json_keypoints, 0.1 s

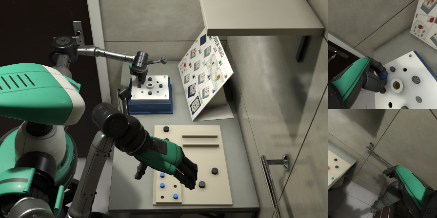R 438 -275 484, 0 0 -100, 100 0 0, 96, tips 15 -12 123, 21 106 124, 4 106 125, -13 107 122, -28 104 102. L 345 550 91, 0 3 -100, 19 -98 -3, 6, tips 15 -36 123, 26 -56 124, 6 -58 124, -10 -42 56, -22 -42 51. Base. Camera 427 -762 1154, 1 72 -69, 100 -1 1
{"right": {"points": [437.8, -276.0, 603.6, 379.5, -275.5, 483.7, 495.5, -275.4, 483.4], "thumb": [14.9, -12.0, 123.1], "index": [21.1, 105.6, 124.2], "middle": [3.9, 106.3, 125.3], "ring": [-12.5, 106.7, 121.6], "little": [-28.2, 104.4, 102.2]}, "left": {"points": [345.1, 546.6, 211.1, 347.8, 537.7, 90.7, 342.9, 562.9, 91.5], "thumb": [15.0, -36.5, 123.4], "index": [25.8, -56.3, 124.4], "middle": [5.6, -58.0, 124.3], "ring": [-10.3, -42.4, 56.0], "little": [-21.7, -41.8, 51.0]}, "base": [0.0, 0.0, 0.000]}

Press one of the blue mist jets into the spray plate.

{"right": {"points": [439.3, -271.8, 604.6, 380.9, -271.7, 484.8, 496.9, -271.5, 484.5]}, "left": {"points": [346.4, 549.1, 202.8, 346.6, 542.6, 82.6, 342.8, 562.2, 83.1], "thumb": [18.7, -66.0, 109.9], "index": [21.0, -41.5, 118.0], "middle": [5.1, -42.8, 116.7], "ring": [-10.6, -42.8, 55.9], "little": [-21.0, -41.0, 51.5]}, "base": [0.2, 0.2, 0.000]}
